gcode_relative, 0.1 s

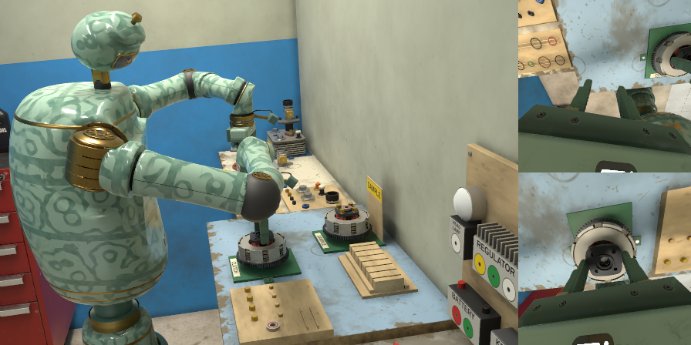R 391 -2 933, 0 1 -100, 8 -100 -1, 60. L 388 221 1044, 0 0 -100, -34 -94 0, 45. Base. Camera 242 -1300 1519, 11 94 -31, 99 -14 -7

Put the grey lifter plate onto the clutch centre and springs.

T1 G91 G1 X0.9 Y0.8 Z-0.1 A0.0 B0.0 C0.0 S58.5
